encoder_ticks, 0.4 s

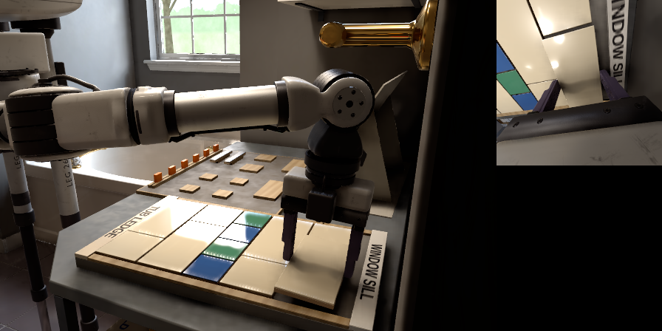R joints 21 99 -90 60 -80 98 -63, 870 105 52, -7 -2 -100, 97 22 -7, 76. Torso joints 533. Base. Camera 1070 -339 339, -56 77 -30, 81 58 0
2282,3178,1020,2726,1137,3162,1328,76,533,0,0,2048

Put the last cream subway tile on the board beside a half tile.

2280,3173,1018,2729,1135,3157,1332,66,534,0,0,2048
